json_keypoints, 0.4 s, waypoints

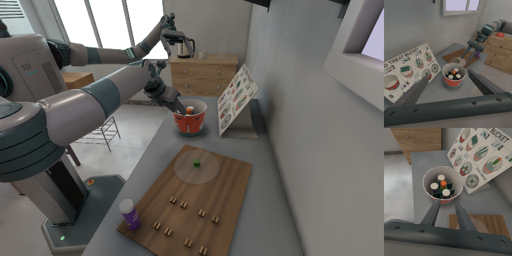R 658 -66 189, 38 48 -79, 79 -61 0, 47. L 690 270 353, 27 -81 -52, -89 -41 18, 128. Base. Camera 676 -727 544, 5 82 -57, 100 -8 -3
{"right": {"points": [612.6, -124.0, 283.3, 631.4, -45.3, 188.5, 684.7, -86.4, 188.8]}, "left": {"points": [658.6, 367.6, 415.2, 624.3, 240.0, 366.0, 756.7, 300.5, 339.2]}, "base": [0.0, 0.0, 0.000]}

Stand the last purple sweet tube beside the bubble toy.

{"right": {"points": [537.4, -265.1, 291.6, 574.1, -193.5, 195.7, 616.7, -250.7, 195.8]}, "left": {"points": [658.7, 366.7, 415.5, 624.3, 239.2, 366.0, 756.7, 299.8, 339.5]}}
